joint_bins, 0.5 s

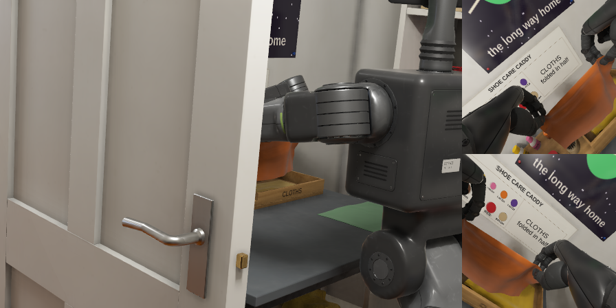R joints 48 41 -31 104 37 -62 23, 608 -216 207, 42 11 -90, 87 23 44, 0, tips 17 44 122, 24 60 124, 5 54 125, -10 43 56, -22 42 51. L joints 78 16 -77 100 17 -86 75, 574 -23 207, 43 -2 -90, -90 4 -43, 0, tips 15 -44 123, 23 -55 125, 5 -53 124, -10 -43 56, -22 -42 51. Torso joints 300. Base. Camera -899 1156 537, 78 -59 -20, -59 -80 8

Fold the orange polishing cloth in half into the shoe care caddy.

140 125 130 82 138 153 103 0 128 128 128 128 128 128 128 128 128 128 128 128 128 128 128 134 100 124 72 124 168 119 0 128 128 128 128 128 128 128 128 128 128 128 128 128 128 128 128 128 128 128
